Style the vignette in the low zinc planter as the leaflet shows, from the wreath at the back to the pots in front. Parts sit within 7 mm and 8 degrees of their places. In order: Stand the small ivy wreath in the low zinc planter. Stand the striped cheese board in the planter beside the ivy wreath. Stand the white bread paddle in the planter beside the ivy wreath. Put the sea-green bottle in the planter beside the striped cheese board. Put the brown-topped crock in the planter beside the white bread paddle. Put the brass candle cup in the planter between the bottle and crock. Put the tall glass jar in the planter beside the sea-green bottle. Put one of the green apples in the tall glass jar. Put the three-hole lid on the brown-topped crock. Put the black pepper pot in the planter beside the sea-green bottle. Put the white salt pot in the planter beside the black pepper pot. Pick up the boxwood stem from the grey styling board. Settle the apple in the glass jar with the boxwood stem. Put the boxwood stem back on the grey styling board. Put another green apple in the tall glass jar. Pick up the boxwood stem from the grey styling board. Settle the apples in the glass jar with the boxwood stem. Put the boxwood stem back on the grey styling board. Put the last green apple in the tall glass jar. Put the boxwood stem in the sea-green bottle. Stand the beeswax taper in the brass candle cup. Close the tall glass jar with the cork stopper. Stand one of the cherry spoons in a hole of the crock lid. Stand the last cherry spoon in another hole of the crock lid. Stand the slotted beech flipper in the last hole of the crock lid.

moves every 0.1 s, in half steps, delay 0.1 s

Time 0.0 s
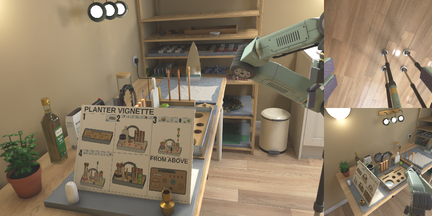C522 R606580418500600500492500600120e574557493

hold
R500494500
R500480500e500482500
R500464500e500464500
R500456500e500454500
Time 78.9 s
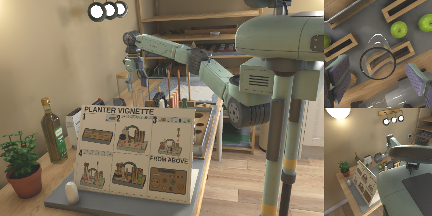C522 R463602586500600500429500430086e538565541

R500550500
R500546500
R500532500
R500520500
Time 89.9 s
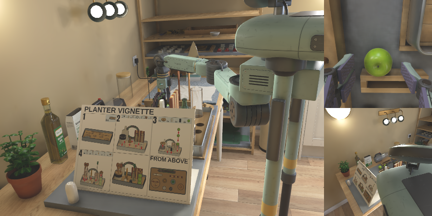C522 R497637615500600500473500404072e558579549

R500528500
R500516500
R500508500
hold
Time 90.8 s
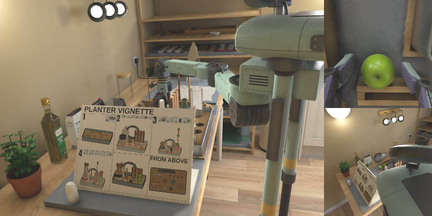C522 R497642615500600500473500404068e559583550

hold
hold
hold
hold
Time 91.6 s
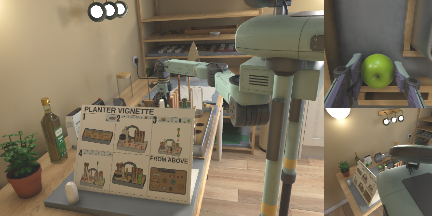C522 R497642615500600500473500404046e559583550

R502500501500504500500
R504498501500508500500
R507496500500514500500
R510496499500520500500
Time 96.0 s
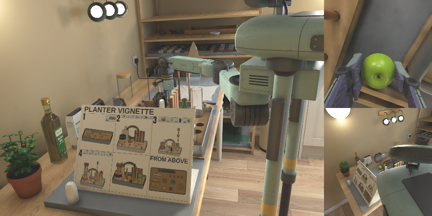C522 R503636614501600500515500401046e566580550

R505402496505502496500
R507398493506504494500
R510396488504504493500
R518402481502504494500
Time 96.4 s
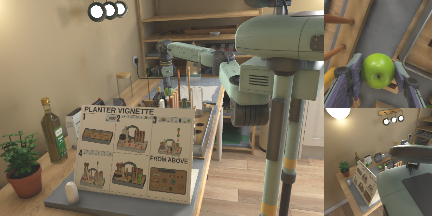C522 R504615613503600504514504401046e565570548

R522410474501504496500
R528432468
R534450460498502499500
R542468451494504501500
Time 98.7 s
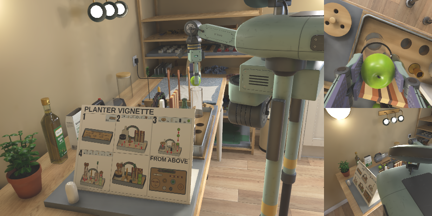C522 R537594576501600493507493400046e610557533

R502526501
R500522500
R500516500
R500510500
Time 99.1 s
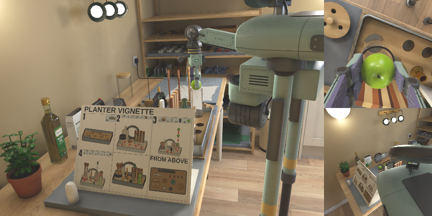C522 R538599576501600493507493401046e612559533

hold
hold
hold
R500500500500500500523
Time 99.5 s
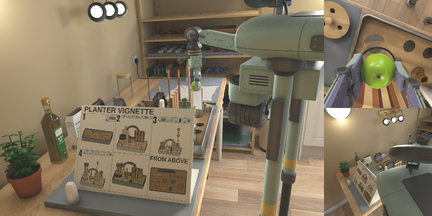C522 R538601576501600493507493401046e612560533

hold
hold
hold
hold
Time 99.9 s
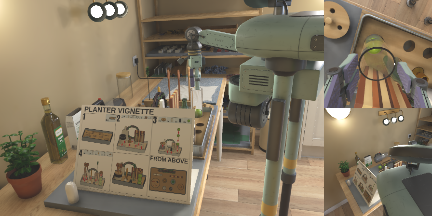C522 R538601576501600493507493401065e612560533

hold
hold
hold
hold
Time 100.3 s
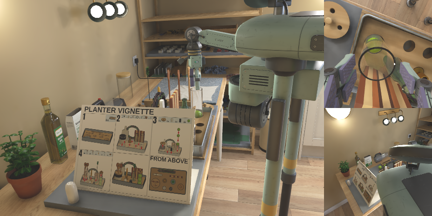C522 R538601576501600493507493401069e612560533

R500488500
R502476501500500500471
R504466505
R506464513
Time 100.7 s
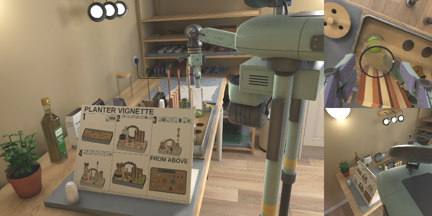C522 R538597576501600493507493401067e611559533

R513474528502500501500
R520492542503502499500
R530514560503504499500
R535530574503504499500
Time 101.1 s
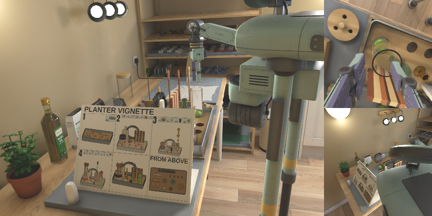C522 R541593583501600494506494400040e610557533

R539534579504504501500
R536532572504504501500
R531532559504504501500
R524536547
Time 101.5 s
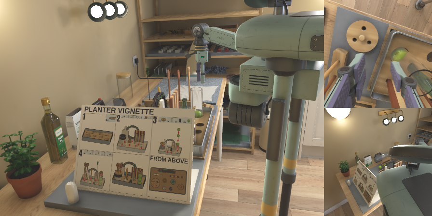C522 R549600598500600495503495400040e608561536

R518556538506502499500
R513578530506504499500
R510590521504504501500
R507586512504504501500
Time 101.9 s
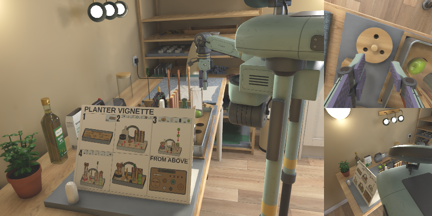C522 R552614606500600498501498400040e608567538

R504572505
R501558503503502499500
R499538502
R500524500
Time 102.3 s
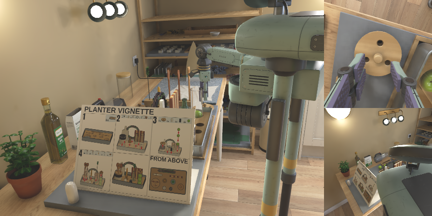C522 R553628607500600500499500400040e611575538

hold
hold
hold
hold
hold
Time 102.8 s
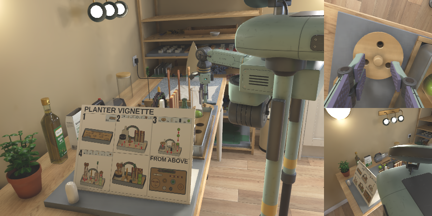C522 R553630607500600500499500400040e611576538

R500510500
R500520500
R500532500
R500534500
R500530500
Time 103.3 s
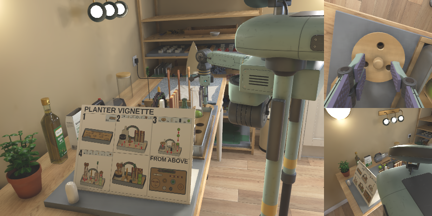C522 R553634607500600500499500400040e611578538

R500520500
R500508500502500501500
hold
R500500500
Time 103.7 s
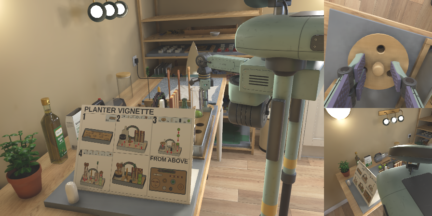C522 R553638607500600500499500400040e612580538

R500500500500500500467
hold
hold
hold
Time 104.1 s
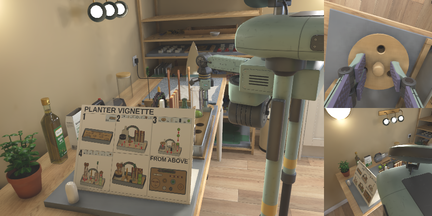C522 R553638607500600501499501400036e612580538

hold
hold
hold
hold
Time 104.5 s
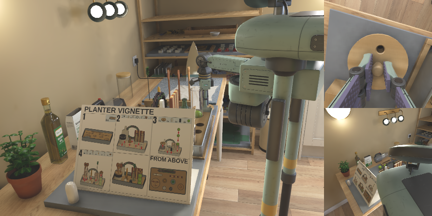C522 R553638607500600501499501400016e612580538

hold
hold
hold
hold
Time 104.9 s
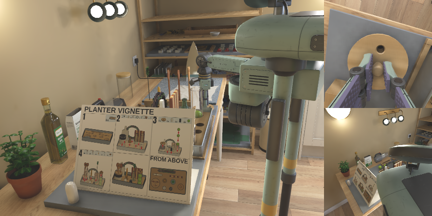C522 R553638607500600501499501400015e612580538

R498490499
R498476499
R501450498
R501428498
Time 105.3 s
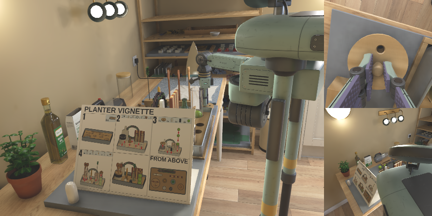C522 R553635607500600501499501400015e612579538

R499406497500502500500
R496396492
R496392485498502499500
R494390479498502499500
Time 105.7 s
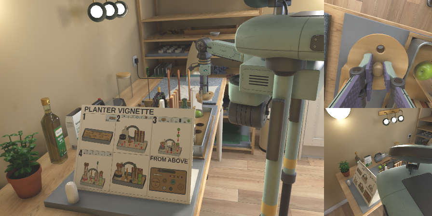C522 R552615606500600501498501400015e611570537

R490394472500504500500
R485402461
R479416448
R476436439497502501500
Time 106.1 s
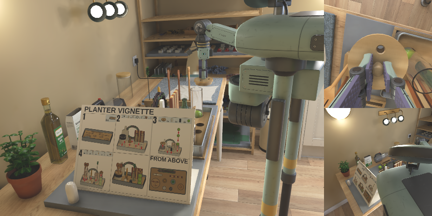C522 R550593599500600501496501400015e609559535

R473460429
R469480420498502499500
R466494410500504500500
R466500410e520502487
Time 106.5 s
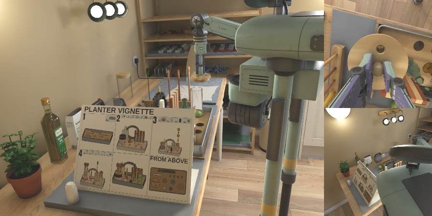C522 R544586583500600501495501400015e611553530

R469504420497502501500e514514497
R475504433e507510500
R479504445497502501500
R481504452
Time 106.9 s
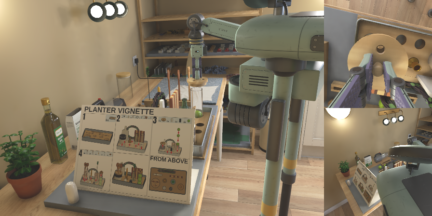C522 R538586566500600501493501400015e615553528

R479504445
R473504429499502502500e500502500
R465502412e496500502
R461502403498502499500e489502509
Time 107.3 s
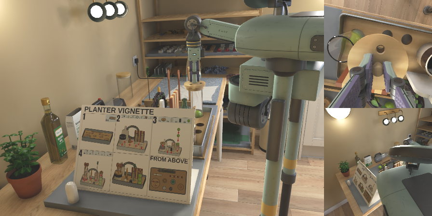C522 R533587553499600501491501400015e616553527

R461502400498504499500e482494510
R460504397e477496513
R460508397e472498517
R461516400497502501500e462504525
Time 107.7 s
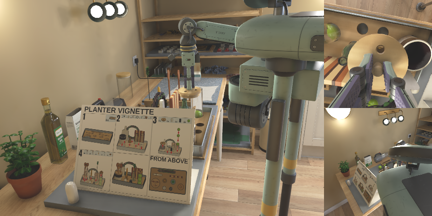C522 R525588531500600501490501401015e612552529

R464530406497504501500e457510529
R465544415
R472556434
R482558455
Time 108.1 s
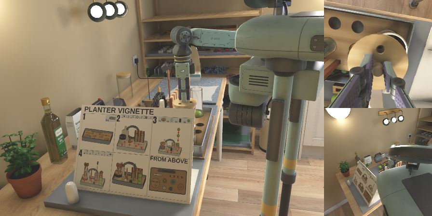C522 R518595512500600501488501401015e604552534

R490556475
R493546488
R496532495
R498520499
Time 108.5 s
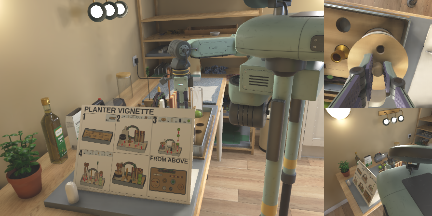C522 R516606507500600500488500401015e601554536

R500510500
hold
hold
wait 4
R500508500
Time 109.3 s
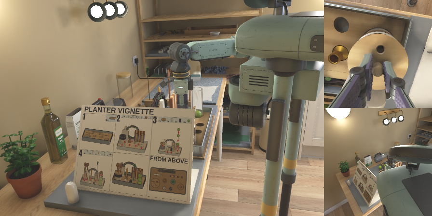C522 R516608507500600500488500401015e601555537

R500516500
R500518500
R500514500
R500508500
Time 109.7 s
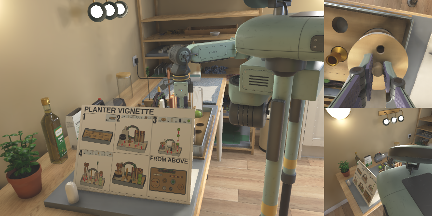C522 R516611507500600500488500401015e601556537

hold
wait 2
R500508500
R500516500
R500518500
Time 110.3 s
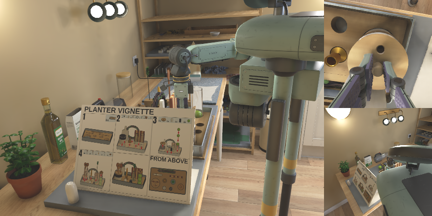C522 R516612507500600500488500401015e601556537

R500514500
R502508501502502501500
hold
R500502500
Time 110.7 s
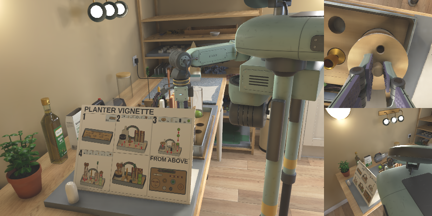C522 R516615507499600500488500401015e601557538

hold
R500502500500500500515
hold
hold
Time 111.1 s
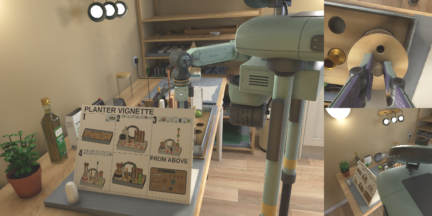C522 R516615507499600500487500401017e601557537

hold
hold
hold
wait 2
R500490500
